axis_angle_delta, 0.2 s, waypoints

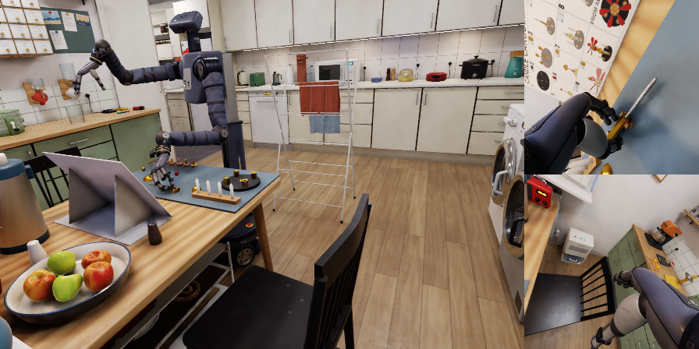R 608 -59 1187, 0 0 -100, 100 0 0, 96, tips 15 -12 123, 21 106 124, 4 106 125, -13 107 122, -28 104 102. L 443 483 785, -25 43 -87, -87 -50 1, 27, tips 15 -26 124, 24 -67 126, 6 -68 125, -10 -40 66, -22 -39 60. Base. Camera 718 1753 1270, -48 -80 -35, -84 53 -7

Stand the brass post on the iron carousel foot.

right position: 0.0 0.0 0.0
left position: 0.0 0.0 -0.3; rotation: 0.03 -0.84 -0.54 0.1; gripper: 1.9; thumb: 0.0 -0.4 0.0; index: 0.0 0.6 0.0; middle: 0.0 0.4 0.0; ring: 0.0 0.0 0.0; little: 0.0 0.0 0.0
base: 0.0 0.0 0.0
